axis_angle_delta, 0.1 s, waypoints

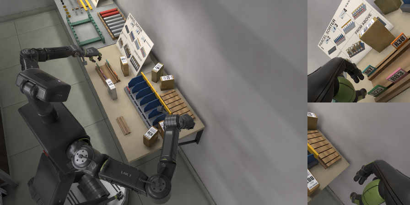R 521 -321 263, 2 1 -100, 100 1 2, 26, tips 15 26 125, 24 67 125, 6 67 125, -10 40 66, -22 39 59. L 535 551 116, 21 21 -95, -96 20 -17, 19, tips 15 -30 125, 24 -64 125, 7 -64 125, -10 -40 66, -21 -39 59. Base. Camera -17 -668 1326, 41 43 -81, 74 -67 1

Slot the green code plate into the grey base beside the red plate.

right position: 0.0 0.0 0.0; rotation: -0.03 -0.29 -0.96 0.9; gripper: 2.6; thumb: 0.0 0.0 0.0; index: 0.0 0.1 0.0; middle: 0.0 0.0 0.0; ring: 0.0 0.0 0.0; little: 0.1 0.0 -0.1
left position: -0.1 0.7 -1.2; rotation: -0.92 -0.16 -0.35 0.4; thumb: 0.0 0.0 0.0; index: 0.0 0.0 0.0; middle: 0.0 0.0 0.0; ring: 0.0 0.1 -0.1; little: 0.0 0.0 0.0
base: 0.0 0.0 0.0
